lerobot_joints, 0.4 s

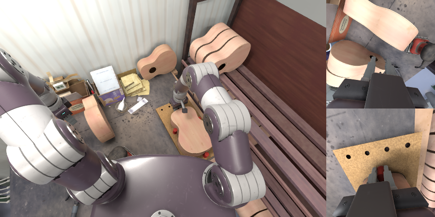R joints -14 57 25 71 0 26 -13, 496 -76 842, 1 0 -100, 46 -89 0, 20. L joints 43 13 29 104 0 35 -81, 314 428 1041, 0 0 -100, -61 -79 1, 29. Torso joints 796. Base. Camera 10 4 1657, 52 1 -86, 2 -100 0
{"right_j1.pos": -14.4, "right_j2.pos": 57.3, "right_j3.pos": 24.9, "right_j4.pos": 71.3, "right_j5.pos": 0.1, "right_j6.pos": 25.9, "right_j7.pos": -13.1, "right_grip.pos": 22, "left_j1.pos": 43.3, "left_j2.pos": 12.7, "left_j3.pos": 29.4, "left_j4.pos": 103.5, "left_j5.pos": 0.1, "left_j6.pos": 34.6, "left_j7.pos": -81.2, "left_grip.pos": 31, "t1.pos": 796.5, "forward.pos": 0.0, "left.pos": 0.0, "turn_left.pos": 0.0}

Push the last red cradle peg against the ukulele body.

{"right_j1.pos": -14.5, "right_j2.pos": 57.9, "right_j3.pos": 24.7, "right_j4.pos": 70.7, "right_j5.pos": 0.0, "right_j6.pos": 26.2, "right_j7.pos": -13.0, "right_grip.pos": 38, "left_j1.pos": 43.2, "left_j2.pos": 12.8, "left_j3.pos": 29.3, "left_j4.pos": 103.5, "left_j5.pos": 0.1, "left_j6.pos": 34.7, "left_j7.pos": -81.1, "left_grip.pos": 31, "t1.pos": 795.9, "forward.pos": -0.1, "left.pos": -0.1, "turn_left.pos": 0.0}
